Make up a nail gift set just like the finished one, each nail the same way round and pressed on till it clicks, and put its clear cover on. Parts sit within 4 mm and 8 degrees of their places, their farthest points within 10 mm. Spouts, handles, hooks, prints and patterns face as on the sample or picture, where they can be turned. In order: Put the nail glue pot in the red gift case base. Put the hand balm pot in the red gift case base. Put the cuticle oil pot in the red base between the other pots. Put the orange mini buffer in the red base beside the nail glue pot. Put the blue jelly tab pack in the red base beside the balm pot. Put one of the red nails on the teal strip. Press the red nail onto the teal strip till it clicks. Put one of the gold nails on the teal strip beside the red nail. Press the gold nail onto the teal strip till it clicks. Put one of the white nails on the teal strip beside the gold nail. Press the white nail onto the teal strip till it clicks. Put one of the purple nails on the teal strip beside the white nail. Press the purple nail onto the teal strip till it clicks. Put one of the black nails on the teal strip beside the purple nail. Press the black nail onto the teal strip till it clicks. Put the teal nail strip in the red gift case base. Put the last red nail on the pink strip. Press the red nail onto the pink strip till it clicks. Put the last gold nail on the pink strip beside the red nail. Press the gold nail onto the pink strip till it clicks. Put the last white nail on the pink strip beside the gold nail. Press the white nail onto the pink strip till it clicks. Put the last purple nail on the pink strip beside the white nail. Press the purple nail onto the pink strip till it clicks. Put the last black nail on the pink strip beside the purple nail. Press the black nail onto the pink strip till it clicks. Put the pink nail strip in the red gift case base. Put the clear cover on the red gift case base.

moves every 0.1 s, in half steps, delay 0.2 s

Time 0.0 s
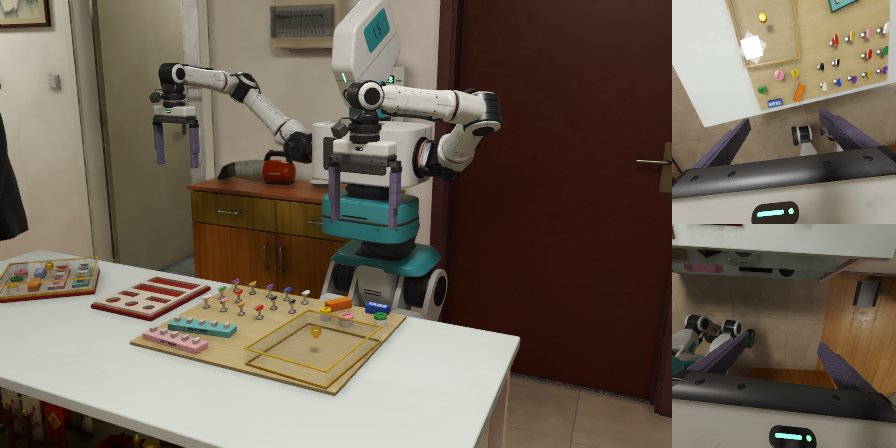C514 R383570709500600500414500551128e424514771 L517579571500600500414500551128e585523603

hold
R500496500 L500496500
R500482500e500482500 L500482500e500482500
R500466500e500464500 L500466500e500464500
R500454500e500456500 L500454500e500456500
R500448500e501454497 L500448500e498456501
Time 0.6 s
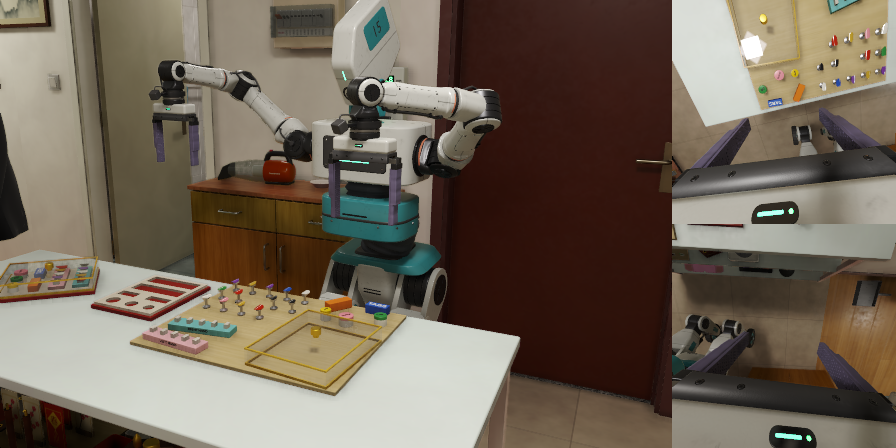C514 R383564709500600500414500551128e425510771 L517573571500600500414500551128e584519603

R500450500e502456499 L500450500e498456501
R500458500e500458500 L500458500e500458500
R500460500e500460500 L500460500e500458500
R500462500e500460500 L500462500e500460500
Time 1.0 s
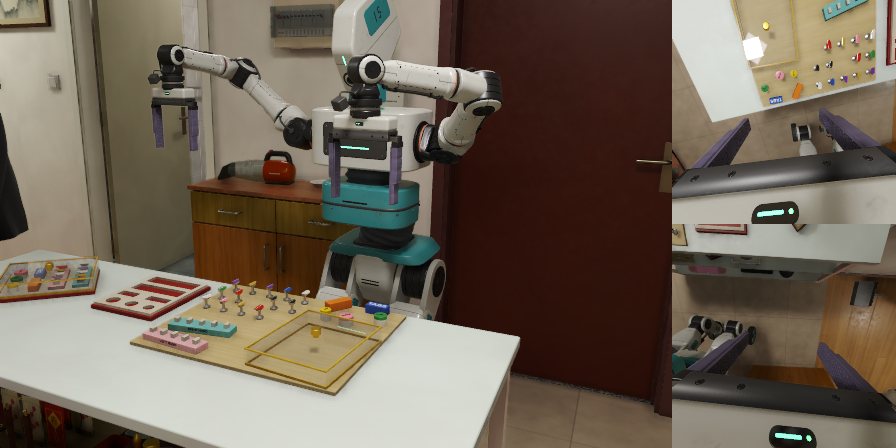C514 R383555709500600500414500551128e425500771 L517564571500600500414500551128e584509603

R500466500e498462501 L500466500e502462499
R500478500e497468504 L500478500e503468498
hold
R500500500
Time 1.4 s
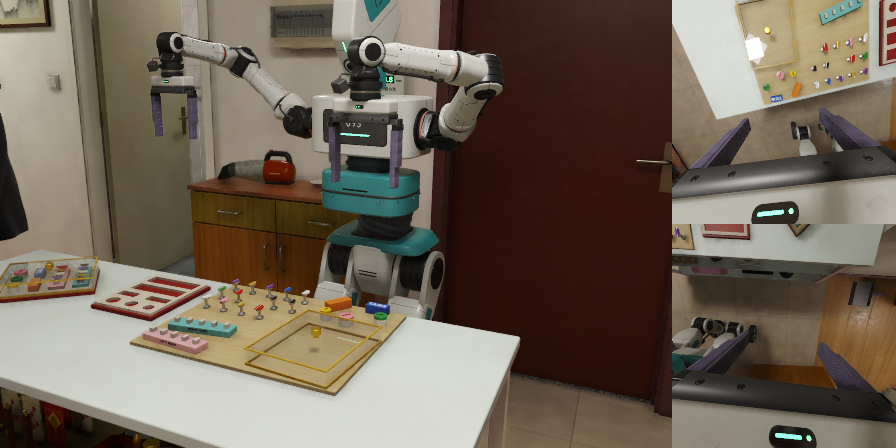C514 R383548709500600500414500551128e424492771 L517557571500600500414500551128e584501603

hold
hold
hold
B500500502
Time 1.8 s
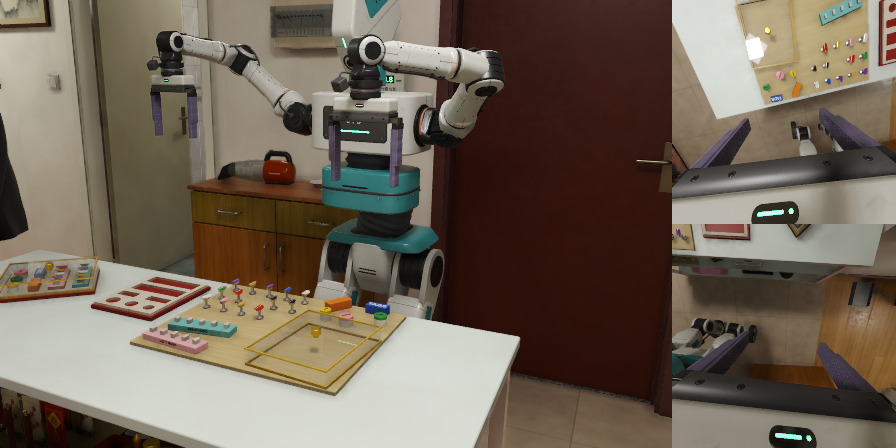C514 R383548709500600500414500551128e424492771 L517557571500600500414500551128e585501603

B500500508
B500500517
B500500528
R501500497 L502500499 B500500538
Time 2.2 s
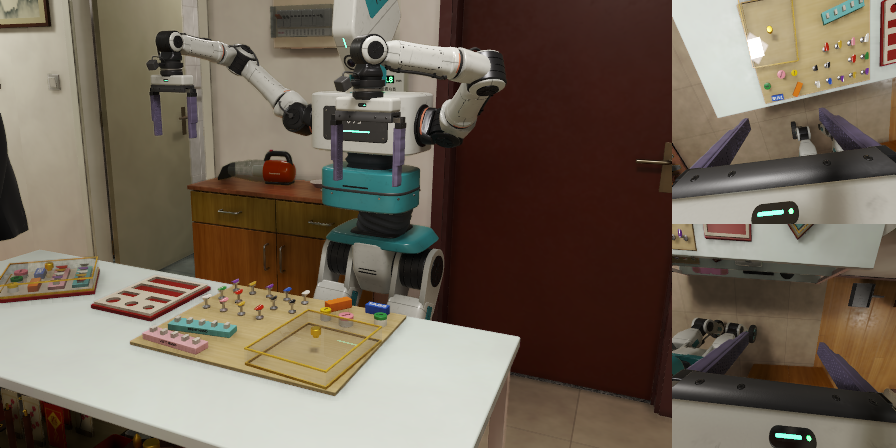C514 R383548706500600500413500549128e423492768 L521557571500600500413500549128e587500604

B500500547
R501498497 L503500501 B500500555
B500500563
B500500568
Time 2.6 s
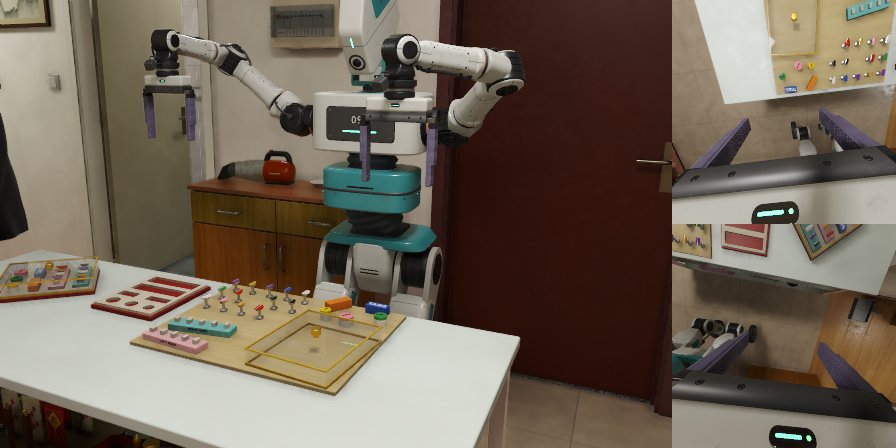C514 R386548681500600500406500534128e416492752 L545557571500600500406500534128e602500613

B500500573
B500500576
R502500499 B500500578
L503500501 B500500578
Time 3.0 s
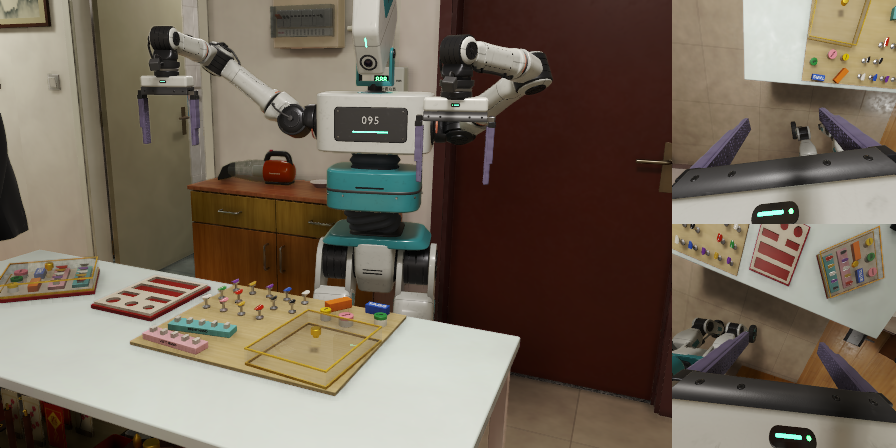C514 R396548652500600500401500515128e411492725 L573557576500600500401500515128e623500631

B500500577
B500500574
B500500570
B500500566
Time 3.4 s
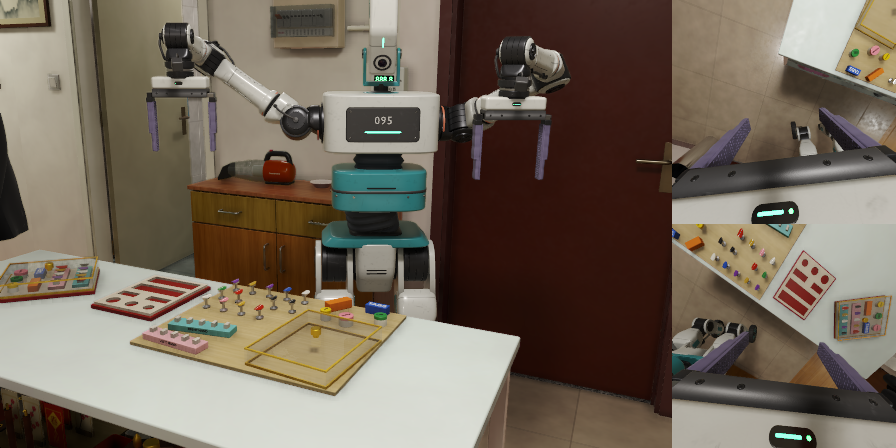C514 R414548621500600500400500491128e411492696 L604557589500600500400500491128e640501654

R498500501 L497500499 B500500559
B500500551
B500500543
B500500534
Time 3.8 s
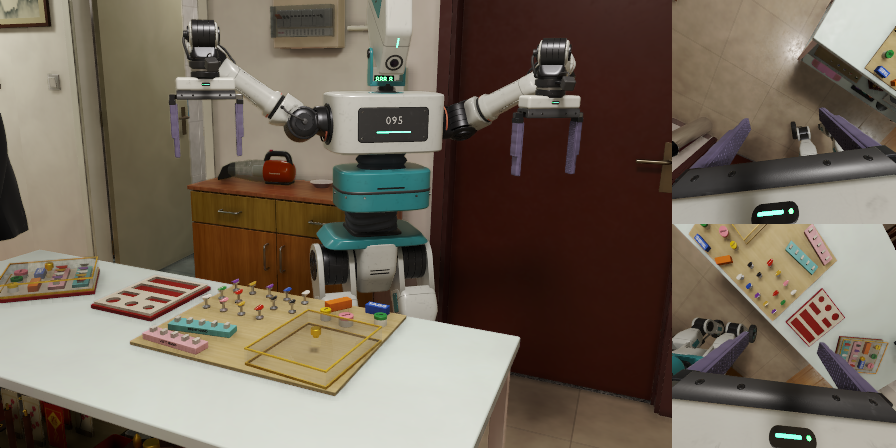C514 R433548601500600500404500473128e417492674 L626557604500600500404500473128e649501674

R498500501 L499498498 B500500524
B500500514
R497502502 L497500499 B503500506
B514500509
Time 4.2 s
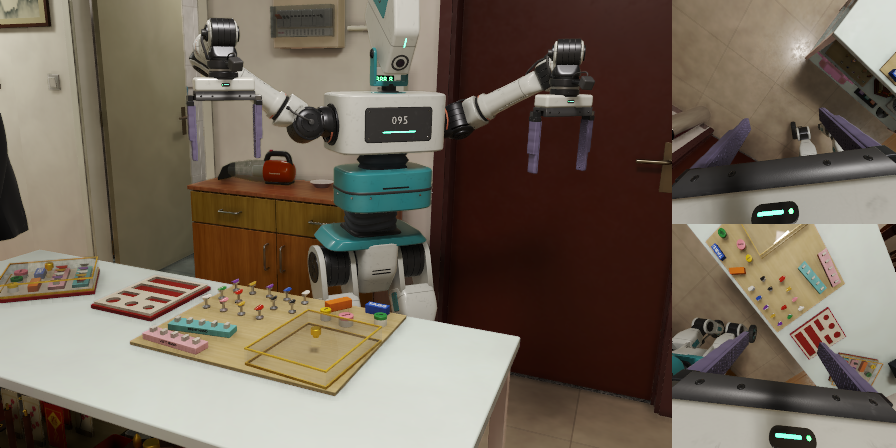C514 R442548594500600500406500465128e420492664 L634557611500600500406500465128e651500684

R501500497 B529500518
B541501527
B546502530
R502500499 B541501527
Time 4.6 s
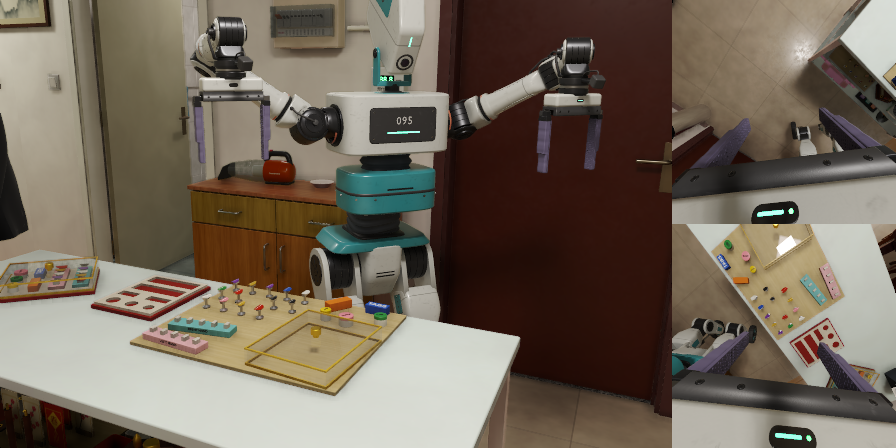C514 R452548579500600500408500461128e426492649 L643557606500600500408500461128e657500679

B529500519
R496498505 B512500508
hold
hold
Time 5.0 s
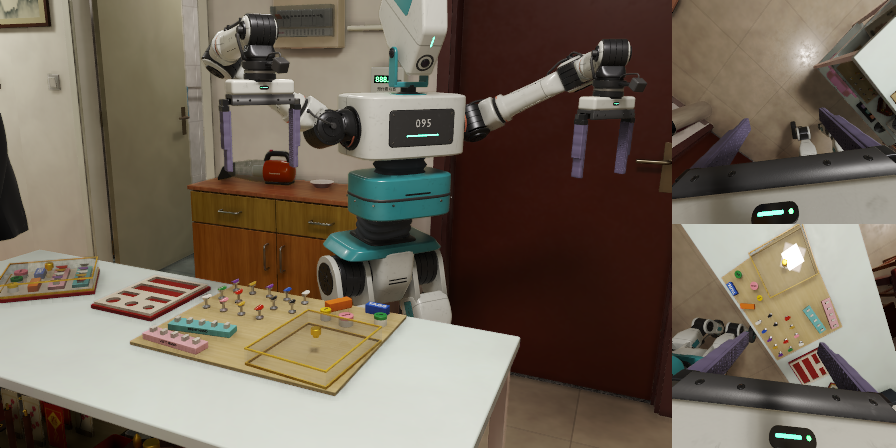C514 R465548562500600500411500455128e436492630 L654557600500600500411500455128e663501674

hold
hold
hold
hold
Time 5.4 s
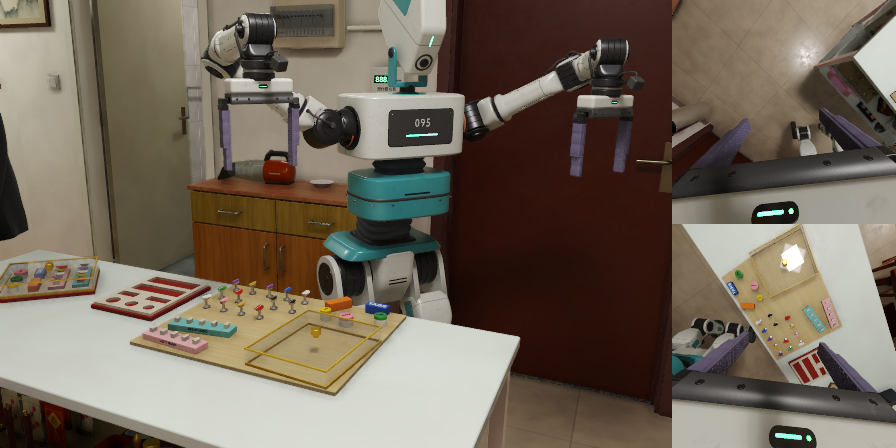C514 R464548563500600500410500456128e435492631 L653557601500600500410500455128e663500675

R516508500500500500460
R535518497500500500460
R545530495500500500460
R550540495500500500460
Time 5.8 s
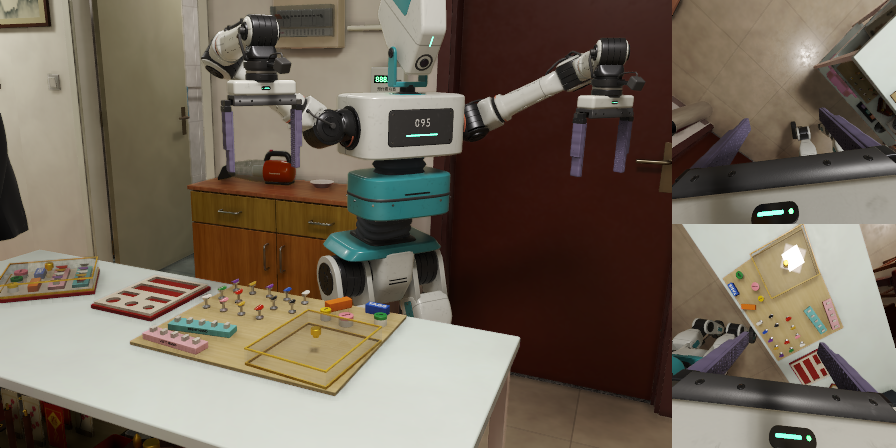C514 R468550563500600500410500456119e436492630 L653557601500600500410500455128e663500675

R554554495500500500460
R556566494499500498460
R556582494499500498477e514506467
R554596495e517506461
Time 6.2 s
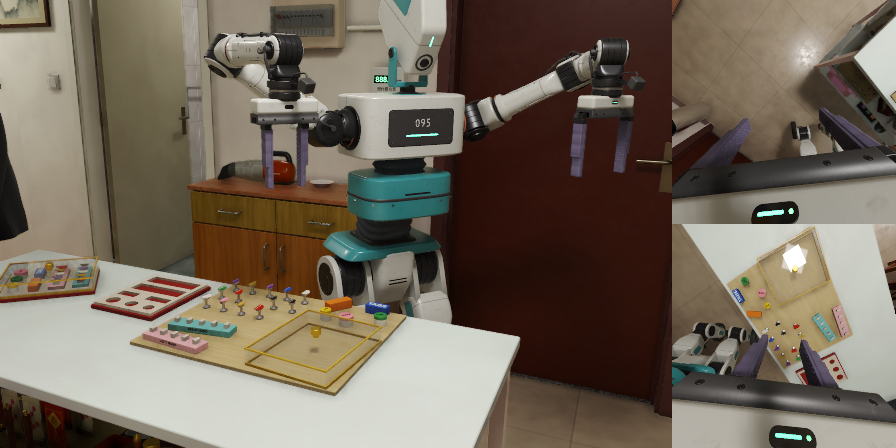C514 R480561561499600500410500456039e438492624 L654557601500600500410500455128e663500675

R548608496e518514454
R543614495e520520450
R538614495e524522448
R532612496e525524447
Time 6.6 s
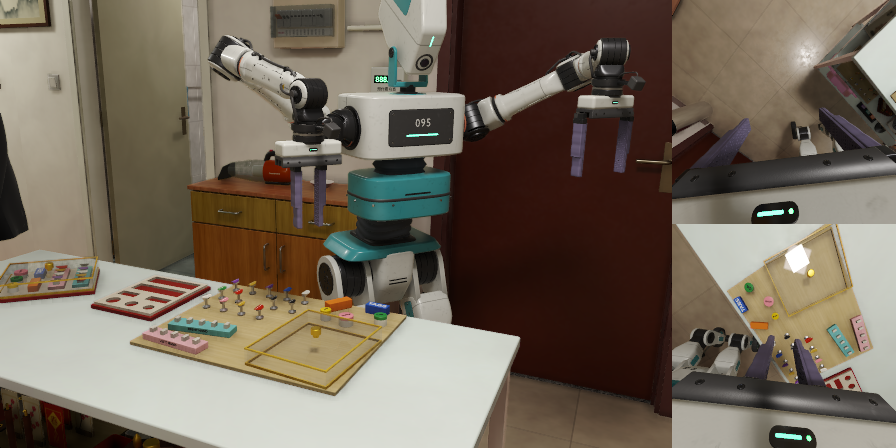C514 R491584560499600500410500456035e443494614 L654557601500600500410500455128e663501675

R526602497e527524450
R517586497e525522459
R510548497
R503514498
